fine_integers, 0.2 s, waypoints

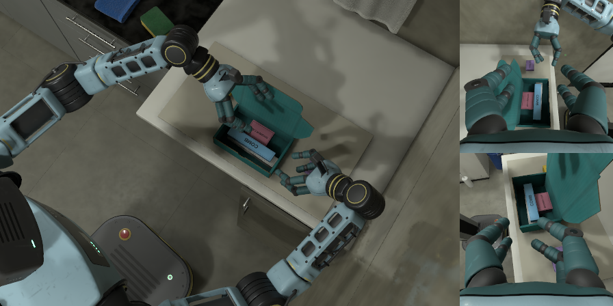R 583 -247 957, 5 74 -67, 100 -6 0, 42, tips 19 -48 131, 19 10 131, -19 -1 125, -19 -51 131. L 578 -104 1080, 14 -83 -54, -99 -16 -1, 74, tips 18 45 131, 19 -46 131, -19 -45 131, -19 45 131. Base. Camera 251 -322 2045, 22 19 -96, 67 -75 0
58340,-24678,95688,-17822,-16791,-8018,4175,1869,-4842,13123,1857,953,13147,-1857,-147,12464,-1857,-5078,13147,57764,-10433,107951,17668,-15072,9731,7435,1839,4498,13122,1857,-4557,13101,-1857,-4499,13118,-1857,4483,13105,0,0,0

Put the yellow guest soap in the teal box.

58356,-24631,95690,-17833,-16800,-8008,4123,1869,-4846,13119,1857,935,13145,-1857,-108,12504,-1857,-5114,13142,60213,-5018,109900,17565,-14898,9941,7461,1841,4519,13121,1857,-4575,13079,-1857,-4496,13089,-1857,4493,13092,8,-5,-1
